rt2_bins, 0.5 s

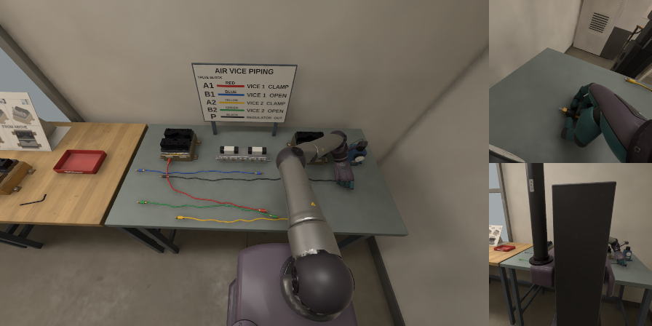R 511 -331 -1, 0 -39 -92, -100 -1 0, 12, tips 17 28 106, 18 66 108, 6 43 74, -10 40 66, -21 39 59. Base. Head 2 54. Camera 17 155 822, 59 2 -81, 3 -100 0

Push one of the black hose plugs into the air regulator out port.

0 129 127 127 128 128 128 241 128 132 128 128 124 128 128 128 128 128 128 128 128 128 128 128 128 128 128 128
